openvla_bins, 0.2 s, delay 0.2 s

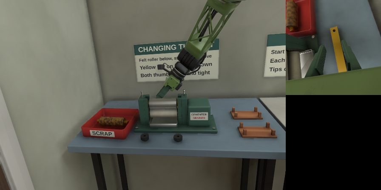R 67 18 979, -57 73 38, 18 -34 92, 42. Base. Camera 411, -9 -94 -33

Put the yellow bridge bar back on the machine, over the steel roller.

128 130 129 128 128 128 102 128 128 128
